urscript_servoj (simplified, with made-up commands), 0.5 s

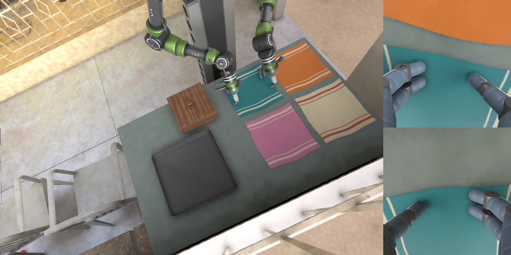R joints -41 -27 111 -32 -59 -124, 301 -91 17, -1 0 -100, -100 7 1, 59, tips 0 -39 145, 12 38 146, -12 37 146. L joints -36 -28 112 -30 -55 -130, 306 113 17, 0 0 -100, 100 6 0, 59, tips 0 39 145, 12 -37 146, -12 -37 147. Torso joints 720. Base. Camera 862 -343 1081, -43 -2 -90, 40 89 -20
right: servoj([-0.7220, -0.4671, 1.9440, -0.5581, -1.0228, -2.1652])
right: rq_move(136)
right: set_thumb([0.000, -0.039, 0.145])
right: set_index([0.012, 0.038, 0.146])
right: set_middle([-0.012, 0.037, 0.146])
left: servoj([-0.6242, -0.4906, 1.9579, -0.5189, -0.9636, -2.2636])
left: rq_move(136)
left: set_thumb([0.000, 0.039, 0.145])
left: set_index([0.012, -0.037, 0.146])
left: set_middle([-0.012, -0.037, 0.147])
set_torso([0.720])
set_base([0.000, 0.000, 0.0000])

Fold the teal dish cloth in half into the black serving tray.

right: servoj([-0.7209, -0.4652, 1.9377, -0.5590, -1.0186, -2.1633])
right: rq_move(171)
right: set_thumb([0.000, -0.026, 0.143])
right: set_index([0.012, 0.028, 0.145])
right: set_middle([-0.012, 0.027, 0.145])
left: servoj([-0.6239, -0.4896, 1.9523, -0.5205, -0.9594, -2.2605])
left: rq_move(171)
left: set_thumb([0.000, 0.026, 0.143])
left: set_index([0.012, -0.027, 0.145])
left: set_middle([-0.012, -0.027, 0.145])
